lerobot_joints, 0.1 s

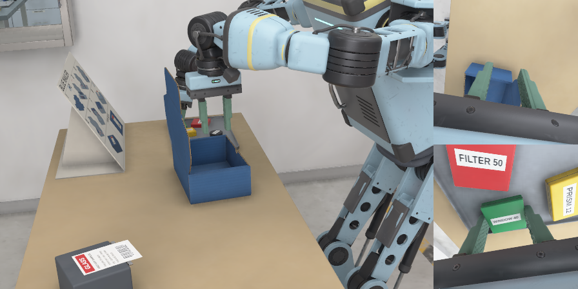R joints 86 72 -86 101 69 -60 37, 484 -438 819, 24 -1 -97, 4 100 0, 54. L joints 118 43 -89 97 96 -96 -36, 515 231 1038, -1 0 -100, 100 0 -1, 39. Torso joints 448. Base. Camera 809 1463 1487, -22 -91 -36, -97 25 -5
{"right_j1.pos": 85.9, "right_j2.pos": 71.6, "right_j3.pos": -86.5, "right_j4.pos": 100.6, "right_j5.pos": 69.1, "right_j6.pos": -59.7, "right_j7.pos": 36.9, "right_grip.pos": 49, "left_j1.pos": 118.4, "left_j2.pos": 43.3, "left_j3.pos": -88.8, "left_j4.pos": 96.6, "left_j5.pos": 95.8, "left_j6.pos": -95.8, "left_j7.pos": -36.4, "left_grip.pos": 36, "t1.pos": 447.6, "forward.pos": 0.0, "left.pos": 0.0, "turn_left.pos": 0.0}

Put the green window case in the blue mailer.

{"right_j1.pos": 87.3, "right_j2.pos": 72.6, "right_j3.pos": -85.3, "right_j4.pos": 102.3, "right_j5.pos": 70.1, "right_j6.pos": -62.0, "right_j7.pos": 36.8, "right_grip.pos": 36, "left_j1.pos": 118.4, "left_j2.pos": 43.4, "left_j3.pos": -88.8, "left_j4.pos": 96.7, "left_j5.pos": 95.8, "left_j6.pos": -95.8, "left_j7.pos": -36.4, "left_grip.pos": 36, "t1.pos": 447.7, "forward.pos": 0.2, "left.pos": -0.2, "turn_left.pos": 0.0}
